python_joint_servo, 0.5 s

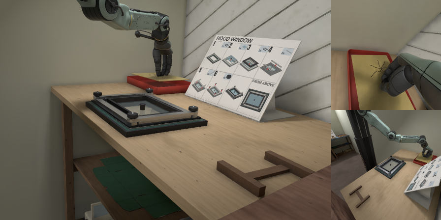R joints -28 44 47 14 -56 -24, 720 409 76, -1 0 -100, 67 74 -1, 8, tips 19 40 148, 27 67 150, 5 67 150, -16 61 146. Torso joints 716. Base. Camera 41 -880 283, 47 84 -26, 88 -48 5
arm.servo_j([-0.490, 0.762, 0.812, 0.249, -0.978, -0.417])
arm.gripper.move(0.008)
arm.move_thumb(0.019, 0.040, 0.148)
arm.move_index(0.027, 0.067, 0.150)
arm.move_middle(0.005, 0.067, 0.150)
arm.move_ring(-0.016, 0.061, 0.146)
torso.move(0.716)
base.move(0.000, 0.000, 0.000)

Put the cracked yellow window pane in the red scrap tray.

arm.servo_j([-0.490, 0.822, 0.542, 0.296, -0.766, -0.492])
arm.gripper.move(0.000)
arm.move_thumb(0.020, 0.049, 0.146)
arm.move_index(0.026, 0.060, 0.148)
arm.move_middle(0.005, 0.064, 0.149)
